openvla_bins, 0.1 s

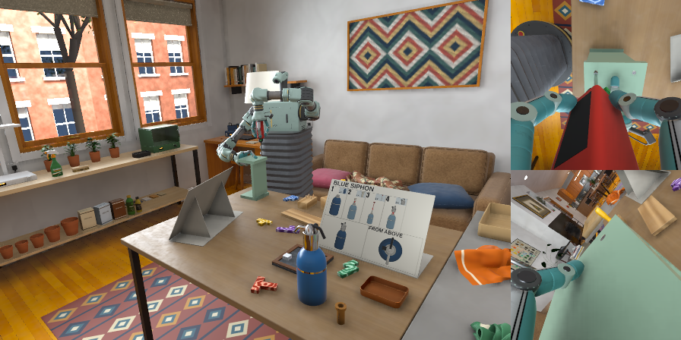R -2 -53 2037, 80 19 -57, -9 98 20, 8, tips 0 -23 146, 1 5 144, -8 4 142. L 33 -211 2015, 9 97 24, -14 25 -96, 38, tips 0 24 144, 20 -20 145, -29 -5 144. Base. Camera 705, -7 -96 -26

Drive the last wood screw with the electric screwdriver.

128 128 128 128 128 128 80 128 128 128 128 128 128 128 128 128 128 129 128 128 128 128 43 128 128 128 128 128 128 128 128 128 128 128 128
